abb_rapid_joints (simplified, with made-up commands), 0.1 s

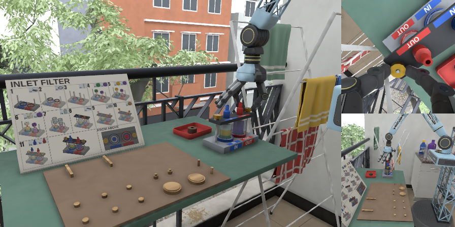R joints 19 38 14 114 -17 31 -49, 649 -79 142, -1 0 -100, 56 83 0, 22, tips 0 -25 176, 30 120 161, 0 21 178, -30 122 160. Torso joints 586. Base. Camera -64 698 386, 83 -48 -27, -50 -87 2
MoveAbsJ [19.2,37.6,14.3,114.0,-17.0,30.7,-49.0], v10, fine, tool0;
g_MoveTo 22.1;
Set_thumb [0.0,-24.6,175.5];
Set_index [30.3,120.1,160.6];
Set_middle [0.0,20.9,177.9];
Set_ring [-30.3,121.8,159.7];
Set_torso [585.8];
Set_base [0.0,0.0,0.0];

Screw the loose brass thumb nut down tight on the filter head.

MoveAbsJ [18.5,37.4,13.4,114.0,-15.9,30.7,-46.4], v40, fine, tool0;
g_MoveTo 6.4;
Set_thumb [0.0,10.8,156.9];
Set_index [30.3,112.1,166.6];
Set_middle [0.0,-31.1,144.9];
Set_ring [-30.3,113.8,165.7];
Set_base [0.1,0.0,0.0];
